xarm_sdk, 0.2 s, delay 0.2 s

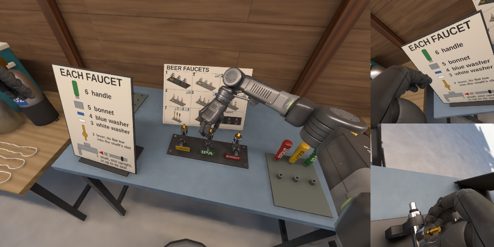R 482 -186 127, 0 1 -100, -49 87 0, 27, tips 15 27 124, 24 69 125, 6 69 125, -10 40 64, -21 39 58. L 343 271 423, 0 0 -100, -100 0 0, 96, tips 15 12 123, 21 -106 124, 4 -106 125, -13 -107 122, -28 -104 102. Base. Head -9 45. Camera 73 -12 618, 69 -11 -72, -16 -99 0
right.set_servo_cartesian([482.4, -185.7, 127.3, 179.7, 0.1, -150.6])
right.set_gripper_position(241)
right.move_thumb(15.0, 26.6, 123.9)
right.move_index(23.7, 68.8, 125.1)
right.move_middle(6.3, 68.7, 125.2)
right.move_ring(-9.6, 40.5, 64.1)
right.move_little(-21.4, 39.2, 58.4)
left.set_servo_cartesian([343.1, 270.8, 422.5, 179.9, -0.2, -89.9])
left.set_gripper_position(850)
left.move_thumb(15.1, 12.0, 123.1)
left.move_index(21.1, -105.7, 124.2)
left.move_middle(4.0, -106.2, 125.3)
left.move_ring(-12.5, -106.9, 121.5)
left.move_little(-28.1, -104.4, 102.2)
base.move(0.0, 0.0, 0.0)
head.move(-9.4, 45.5)

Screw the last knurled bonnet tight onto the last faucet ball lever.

right.set_servo_cartesian([479.9, -186.2, 125.8, 180.1, -0.1, -184.6])
right.set_gripper_position(0)
right.move_thumb(17.1, 51.5, 116.1)
right.move_index(22.7, 56.0, 122.1)
right.move_middle(5.3, 56.6, 121.2)
right.move_ring(-9.6, 40.1, 62.9)
right.move_little(-20.5, 39.2, 56.9)
left.set_servo_cartesian([341.3, 269.9, 423.2, 180.0, -0.2, -89.9])
